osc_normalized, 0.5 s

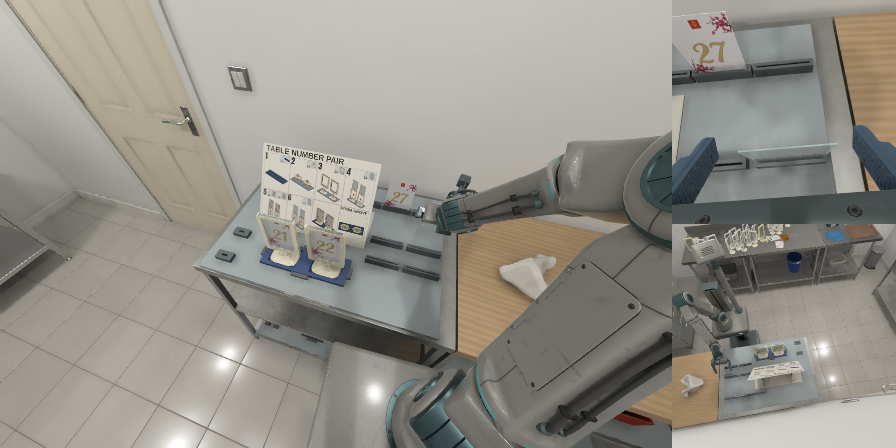R 545 0 212, 65 -4 -76, -6 -100 0, 110. Base. Camera -1 170 747, 64 16 -75, 25 -97 0

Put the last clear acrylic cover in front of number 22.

[0.061, -0.010, -0.194, 0.003, -0.014, 0.014, -1.00, 0.000, 0.000, 0.000]
